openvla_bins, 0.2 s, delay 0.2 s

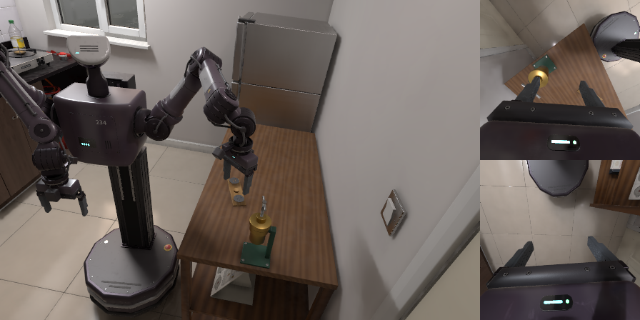R -577 166 943, -10 82 56, 99 10 3, 110. L -12 71 883, -10 83 56, -67 -47 58, 80. Base. Camera 872, 10 -82 -56

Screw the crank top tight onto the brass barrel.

128 128 128 128 128 128 255 128 128 128 128 128 128 185 128 128 128
